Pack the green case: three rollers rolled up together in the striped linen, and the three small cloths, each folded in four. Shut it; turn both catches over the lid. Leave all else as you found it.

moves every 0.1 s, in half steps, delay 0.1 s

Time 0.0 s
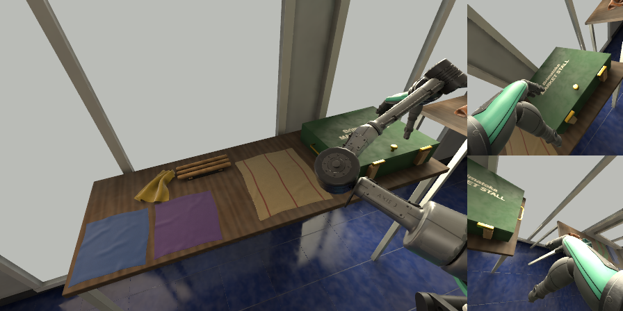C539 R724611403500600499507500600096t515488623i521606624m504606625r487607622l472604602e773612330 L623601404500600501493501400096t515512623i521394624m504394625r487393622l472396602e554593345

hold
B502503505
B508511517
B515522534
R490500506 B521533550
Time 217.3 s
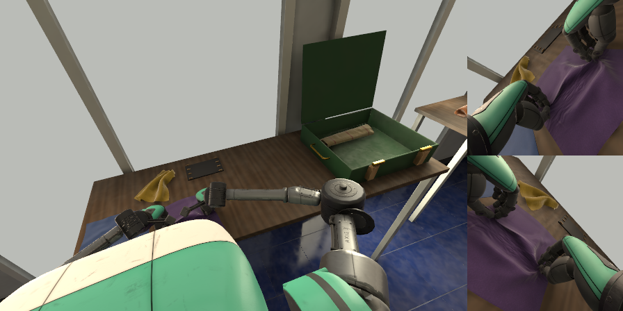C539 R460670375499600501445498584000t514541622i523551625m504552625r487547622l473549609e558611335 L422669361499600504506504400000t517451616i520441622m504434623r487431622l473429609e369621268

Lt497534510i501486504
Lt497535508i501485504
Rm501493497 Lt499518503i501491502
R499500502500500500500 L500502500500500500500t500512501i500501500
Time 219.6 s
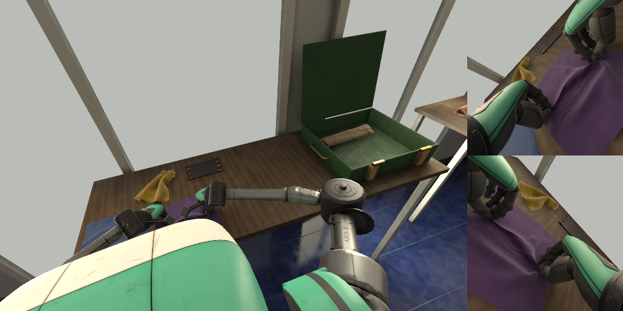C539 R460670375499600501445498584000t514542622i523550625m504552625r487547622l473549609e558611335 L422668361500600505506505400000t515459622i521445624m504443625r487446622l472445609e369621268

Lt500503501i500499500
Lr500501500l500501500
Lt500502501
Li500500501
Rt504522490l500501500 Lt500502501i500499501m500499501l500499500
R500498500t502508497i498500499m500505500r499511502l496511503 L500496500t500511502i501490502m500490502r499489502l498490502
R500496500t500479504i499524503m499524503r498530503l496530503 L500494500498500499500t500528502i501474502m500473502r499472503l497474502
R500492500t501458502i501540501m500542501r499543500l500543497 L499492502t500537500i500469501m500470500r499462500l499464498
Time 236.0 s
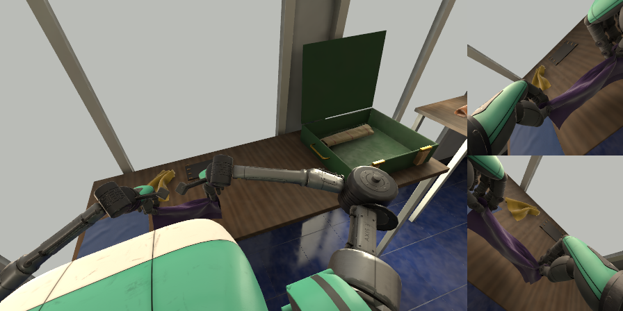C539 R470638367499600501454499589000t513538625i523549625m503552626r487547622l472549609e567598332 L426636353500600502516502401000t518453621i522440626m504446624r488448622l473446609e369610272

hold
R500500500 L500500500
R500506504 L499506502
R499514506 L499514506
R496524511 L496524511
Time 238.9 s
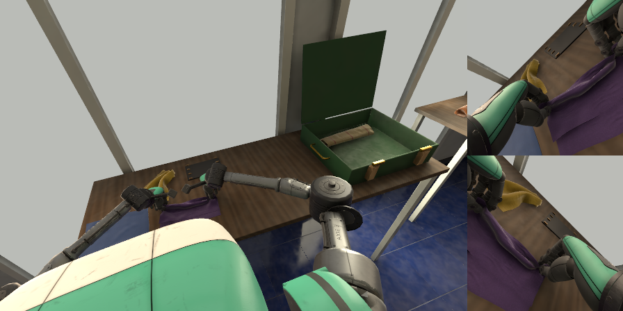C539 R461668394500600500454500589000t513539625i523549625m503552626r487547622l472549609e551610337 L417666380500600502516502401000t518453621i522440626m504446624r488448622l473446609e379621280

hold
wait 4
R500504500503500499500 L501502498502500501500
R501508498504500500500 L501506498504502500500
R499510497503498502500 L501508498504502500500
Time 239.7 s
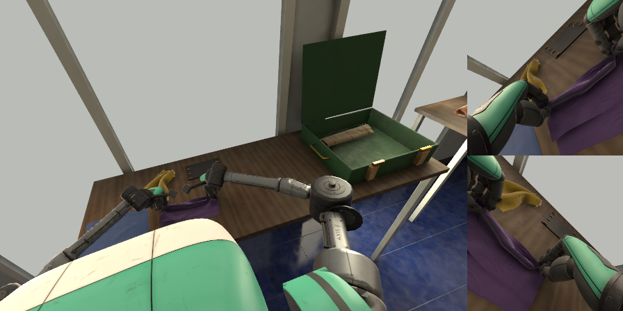C539 R461669394500600501454499589000t513539625i523549625m503552626r487547622l472549609e551611337 L417666380499600503516503401000t518453621i522440626m504446624r488448622l473446609e378622280

R501508498503500502500 L499508497504500500500
hold
hold
hold
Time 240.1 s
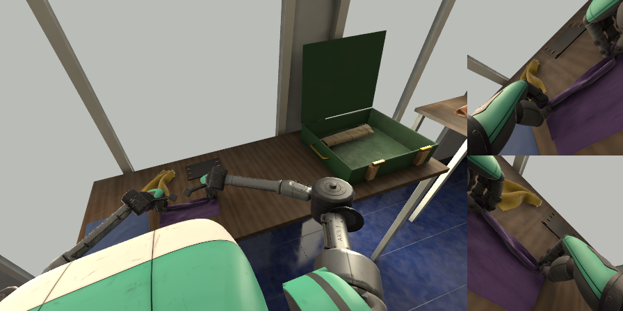C539 R461670394498600504454496589000t513539625i523549625m503552626r487547622l472549609e552611337 L417668380499600505516505401000t518453621i522440626m504446624r488448622l473446609e378622279

hold
hold
L499500502
hold
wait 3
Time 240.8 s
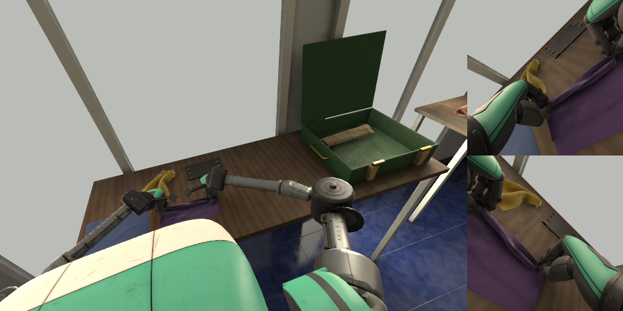C539 R461669394498600504454496589000t513539625i523549625m503552626r487547622l472549609e552611337 L417668380499600505516505401000t518453621i522440626m504446624r488448622l473446609e378622279

hold
Rt506531486i496484493m502490495r500501500 Lt500483492
Rt504518492i497495497m501499497r499508501l499506501 Lt499494497i498509497m500497500r499493501l499494501
Rt503496499i499514502m501512500r498523503l498518501 Lt498514502i499495499m500486501r500486500l497485501
Rt503481500i500521501m500516500r500522500l500525500 Lt497526503i499487499m500483501r500482500l500484500
Rt503477501i499523499m500519500 Lt498528503i500485500m500484501r501488499l501485499
Rt501478500i499514498m500512499r502507498 Lt499521502r500490500l501491499
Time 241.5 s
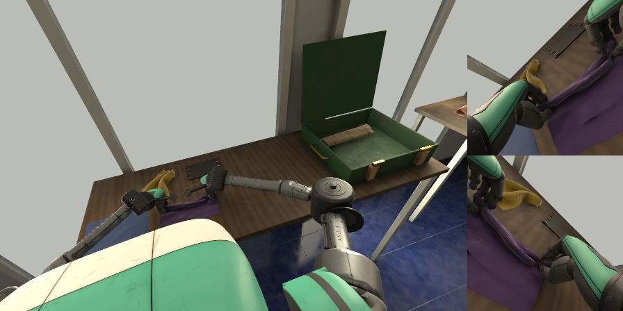C539 R461670394499600503454496589021t515530624i521565627m504566626r487568623l471570610e552611337 L417668380499600505516505401022t515469623i521432625m504432625r487432622l472431610e378622279

Rt501485499r501506499l501504499 Lt499514501i500497501l500494500
Ri500501500m500501500 Lt499509500
Ll500499500
Rt499499500
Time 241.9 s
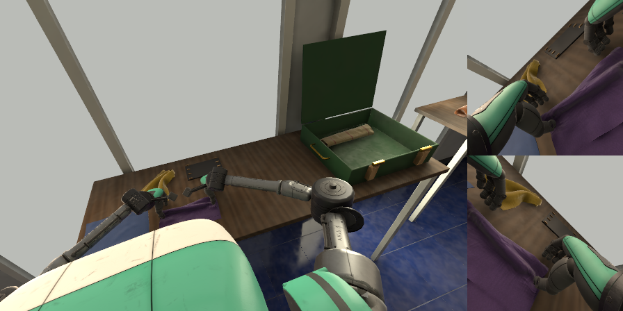C539 R461670394499600503454496589047t516513623i521575625m504575625r488575622l472576609e552611337 L417667380499600505516505401044t515484624i521425626m504426625r487425622l472423610e378622279

Rt499501501 Lt500502500
Rt499503501 Lt500501500
Rt498504501 Lt500500501
Rt498504501 Lt500499501
R499498502t498504500 L500500500
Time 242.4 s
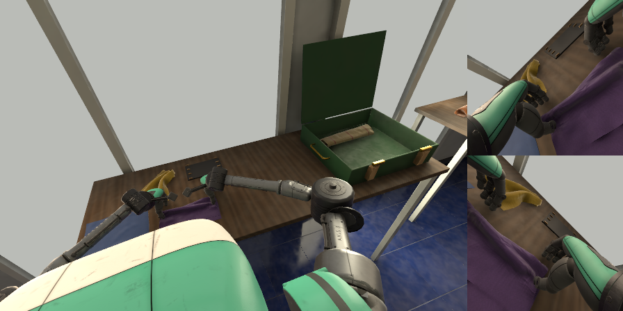C539 R461670393499600503454496589045t515515624i521575625m504574625r488575622l472577609e552611337 L417667380499600505516505401044t515484624i521426626m504426625r487425622l472423609e378622279

R499494502t499504500 L500496500498500499500t500499500
R499494502t499504500 L500494500t500498500
Rt500502500 L500494500
Lt500498500
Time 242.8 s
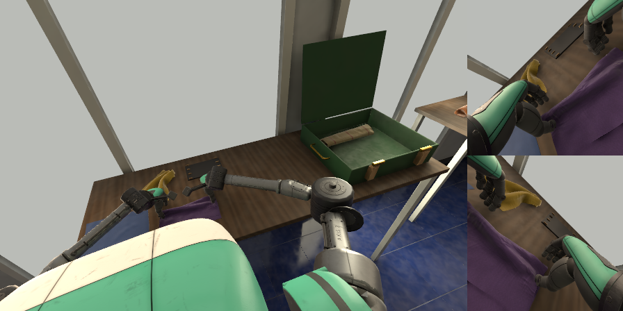C539 R461669394499600503454497589040t514520625i521575625m504574625r488575622l472577609e552611337 L417667380500600504516504401042t515483625i521426626m504426625r487425622l472423609e378622279

Rt501500500 Lt500498500
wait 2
Rt500497500i500503500m500503500r500503500l500504500 Lt500503500i500497500m500497501r500497500l500497500
Rt500491500i500508500m500509500r500508500l500509500 Lt500508500i500491500m500491501r500491500l500492500
Rt500486500i500513500m500514500r500513500l501511500 Lt500514499i500486499m500486500r500486500l501489500
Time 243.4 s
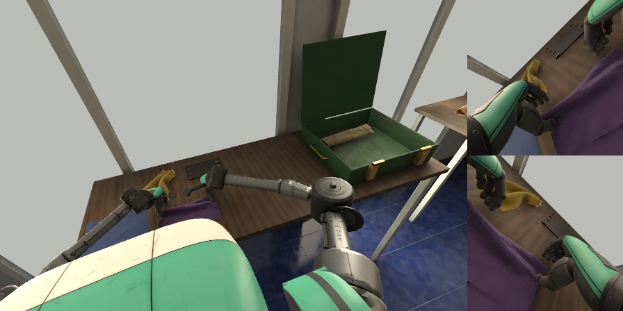C539 R461669394499600503454496589041t515519625i521575625m504575625r488576622l472578609e552611337 L417666380500600504516504401041t515482625i521425626m504425625r487425622l472422609e378622279

Rt500485500i500514500m500514500r500514500l501510499 Lt500514500i500486500m500486500r500486500l501490499
Li500491500
Rl500503499 Ll500496498
Rl499502499
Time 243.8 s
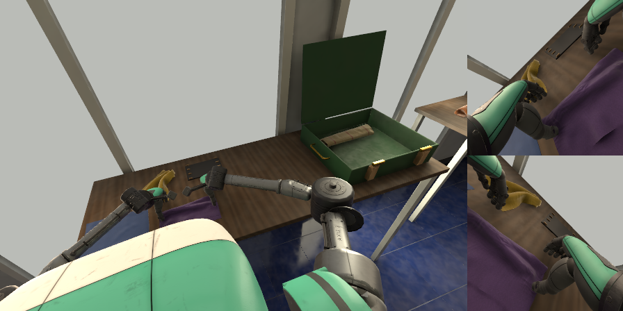C539 R461669394499600503454496589074t515502625i521591625m504591625r488592622l473591608e552611337 L417666380500600504516504401074t515497625i521408626m504409626r487408622l474411609e378622279

hold
Rl500502500
hold
Rl500501500
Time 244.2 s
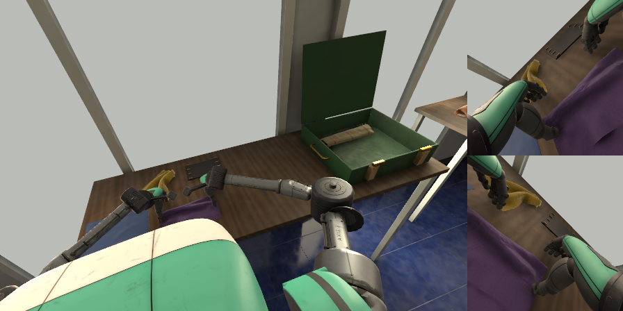C539 R461669394499600503454496589075t515501625i521592625m504592625r488592622l472594608e552611337 L417666380500600504516504401075t515498625i521408626m504408626r487408622l474410609e378622279

hold
hold
R499490497498498499500 L500490500497502501500
R496482495497498498500 L503480499496502500500
R492470491497498498500 L507468492494502499500e498478508
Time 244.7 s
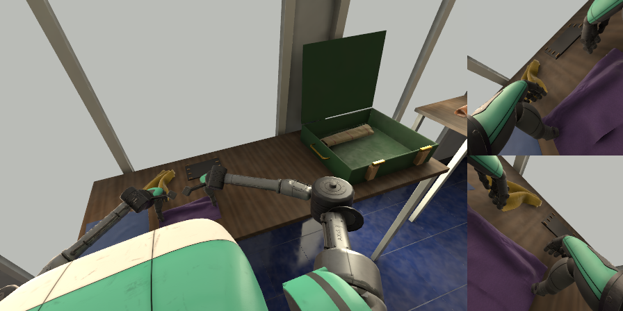C539 R461667393499600502454498589075t515501625i521592625m504592625r488592622l472594608e552610337 L417665380500600503515503401075t515498625i521408626m504408626r487408622l474410609e378621280

R493466484495498497500 L510466483489502498500
R501470475493498496500e501478503 L512472470489502498500
R507482467491498495500 L513484461489502498500
R510490467491500495500 L512492459491500499500
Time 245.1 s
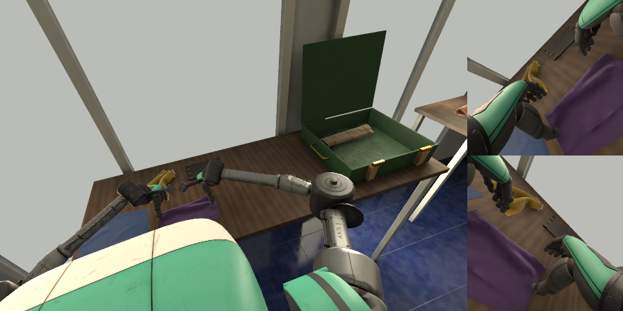C539 R461662390502600499453502588075t515501625i521592625m504592625r488592622l472594608e551608338 L419660376500600497514497401075t515498625i521408626m504408626r487408622l474410609e377618280

R509492468490500497500 L512494463491500499500
R507494476492500498500 L510496474494500499500
R505496482495500497500 L505498482494500499500
R503498490 L503498490
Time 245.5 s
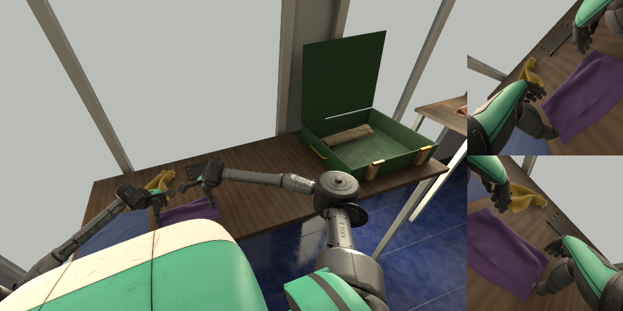C539 R462661383504600493453508588075t515501625i521592625m504592625r488592622l472594608e554606337 L421659368501600492514492401075t515498625i521408626m504408626r487408622l474410609e375617278

hold
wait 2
R500502500 L501502498
R501506498 L501506498
R499512497 L502512497
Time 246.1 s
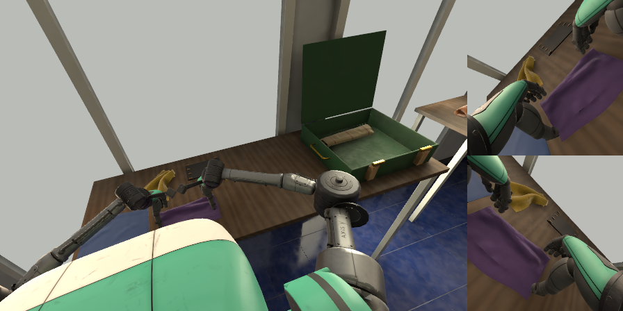C539 R463661383504600493453508588075t515501625i521592625m504592625r488592622l472594608e554606337 L421659368501600491514491401075t515498625i521408626m504408626r487408622l474410609e375617278

R499514497 L502514497
R501516498 L502516497
R501516498 L500516496
R502518497 L500516496
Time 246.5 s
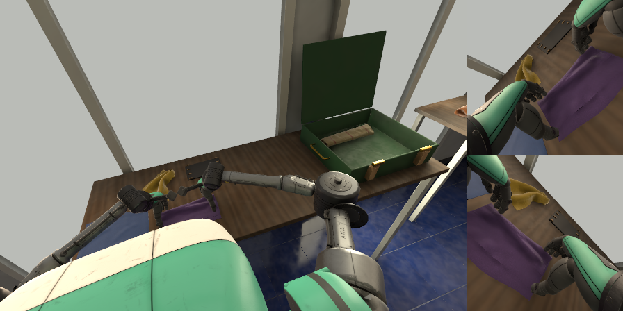C539 R463664383504600493453508588075t515501625i521592625m504592625r488592622l472594608e554607337 L422662367501600491514491401075t515498625i521408626m504408626r487408622l474410609e375619277

R500516496 L503516495
R503514495 L504514493
R503510490 L503510490
R505506487 L503504486
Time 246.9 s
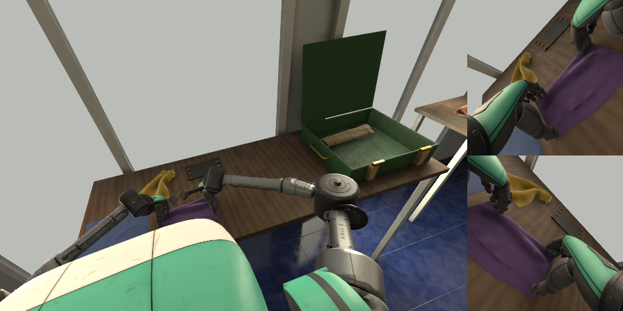C539 R463667382504600493453508588075t515501625i521592625m504592625r488592622l472594608e554608337 L422665366501600491514491401075t515498625i521408626m504408626r487408622l474410609e375620276

R504502484 L504502484
R503500486 L504500484
R505500487 L505500487
R503500490 L503500490
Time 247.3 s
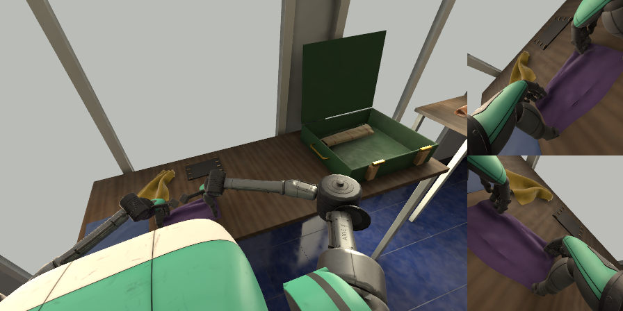C539 R464668379504600493453508588075t515501625i521592625m504592625r488592622l472594608e555608336 L423666364501600491514491401075t515498625i521408626m504408626r487408622l474410609e374621275

R504500493 L501500494
L500500496
L501500498
hold
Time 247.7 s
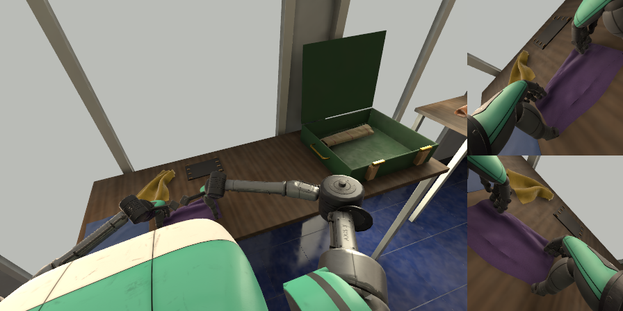C539 R464668378504600493453508588075t515501625i521592625m504592625r488592622l472594608e556608336 L423666362501600491514491401075t515498625i521408626m504408626r487408622l474410609e373621274

hold
R500494500 L500486500502504501500t500496500i500504500m500505500r500505500l499504500
R500488500500498500500 L498472499503508499500t500490500i500509500m500511500r500510500l499510500
R503480499502496501500 L500462500503518499500t500490500i500510500m500512500r500511500
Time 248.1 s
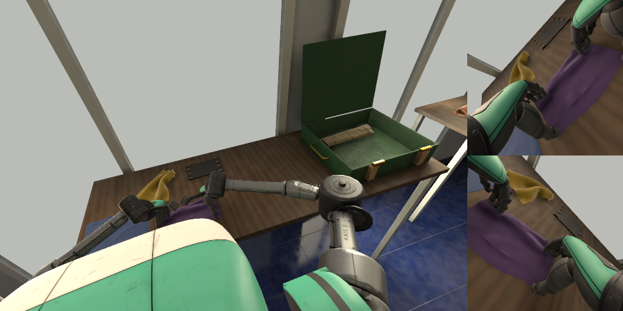C539 R464667378504600493452509588075t515501625i521592625m504592625r488592622l472594608e557608336 L423663362501600492512492401066t515494625i521412626m504413626r487413622l473416611e373620274

R504476500 L500464500505528499500t500490500i500510500m500505500r500505500e487480490
R504474500502496501500 L502470501505536499500t500497500i500504500m500505500r500505500
R506476501502496501500 L502478501505536499500t500497500i500504500
R506476501502494501500 L502486501504536498500t500501500i500501500m500501500
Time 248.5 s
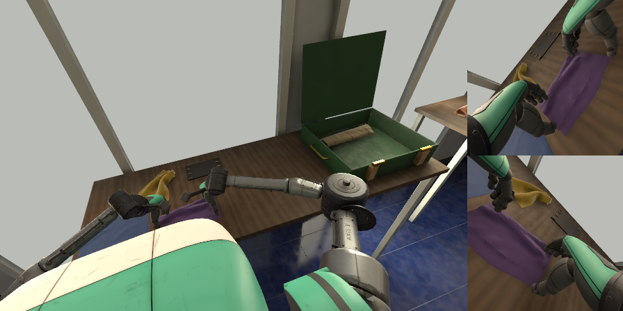C539 R465663378504600494450507586075t515501625i521592625m504592625r488592622l472594608e558606335 L424658363500600495490495401049t515486625i521421626m504422626r487421622l473420609e371617272

R508476502503494502500 L502488501504536498500t500494499i500505499m500502499
R508474502503494502500 L502490501503536499500t500498500i500501500m500500499
R510476503503492502500 L503490499504536500500t500499500
R510476503503492502500 L503492499504536498500
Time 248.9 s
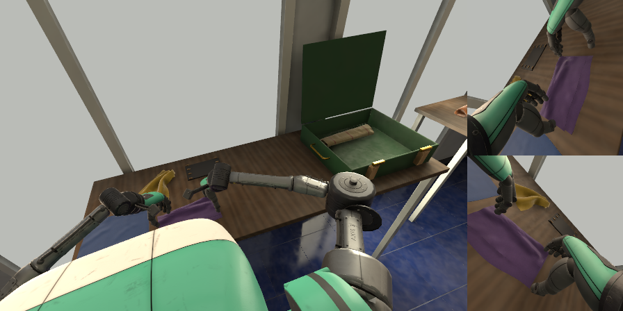C539 R467658379503600496447505584075t515501625i521592625m504592625r488592622l472594608e560605335 L424656363499600497468497405045t515483624i521424626m504423625r487422622l473420609e370617271

R511478502503492502500 L502494501504536498500
R510476503503492502500 L503498502504536498500
R511476504501492503500 L504500500503536499500
R511476504501492503500 L503502499501536498500
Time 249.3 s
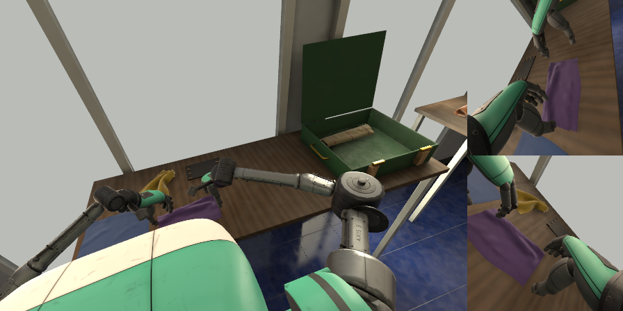C539 R469653379501600499441502581075t515501625i521592625m504592625r488592622l472594608e564603333 L425655363500600500443500418046t515484625i521423626m504422625r487422622l473420609e370618271

R511476504503490502500 L502500501501536498500
R510478506503490502500 L500504500501536498500
R510478506502488501500 L502506501501536498500
R510478506500488500500 L503506499501536498500e510502515
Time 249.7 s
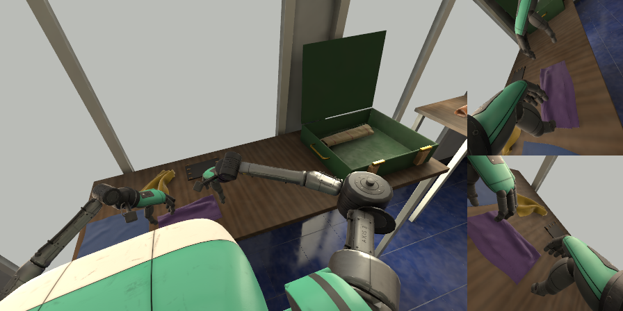C539 R471649381500600500436500576075t515501625i521592625m504592625r488592622l472594608e567602332 L425656363501600501424501435046t515484625i521423626m504422625r487422622l473420609e372619273

R510478506500488500500 L503506499501536498500
R510480506500488500500 L500506500501532498500
R509480508500490500500 L500504500501528498500
R507486504500492500500 L500504500501522498500
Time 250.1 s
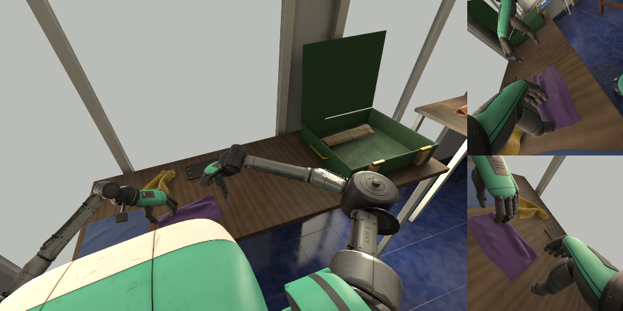C539 R473645382500600500429500571075t515501625i521592625m504592625r488592622l472594608e569601331 L425657363502600501411502454046t515484625i521423626m504422625r487422622l473420609e374620276

R505490503500494500500 L500504500500516500500
L500502500
hold
L500498500500500500500
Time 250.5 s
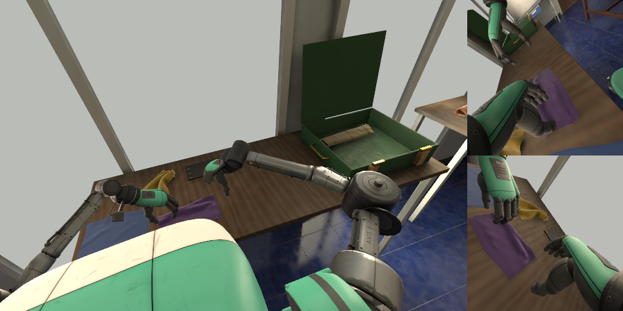C539 R474644382500600500428500569075t515501625i521592625m504592625r488592622l472594608e569601331 L425657363502600501408503461046t515484625i521423626m504422625r487422622l473420609e376620278

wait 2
L502504501
L503510502
L505516503500502500500
L506520506
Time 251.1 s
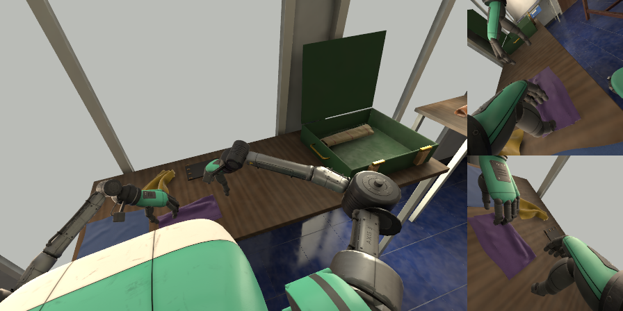C539 R473644382500600500428500569075t515501625i521592625m504592625r488592622l472594608e569601331 L426659364502600501408503461046t515484625i521423626m504422625r487422622l473420609e376621278

L506522506
L506522506500502500500
L504522505
L503524502
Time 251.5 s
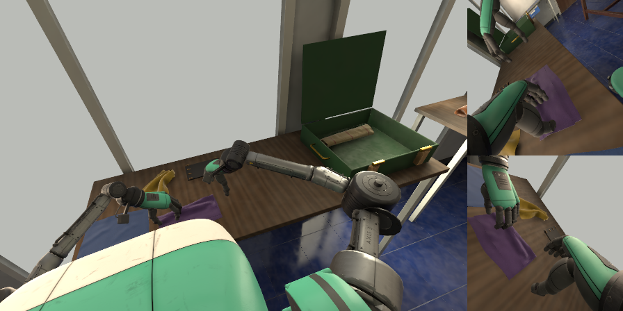C539 R473644382500600500428500569075t515501625i521592625m504592625r488592622l472594608e569601331 L427663365503600501407503462046t515484625i521423626m504422625r487422622l473420609e378622279

L502522501
L500518500
L500514500
L501510498
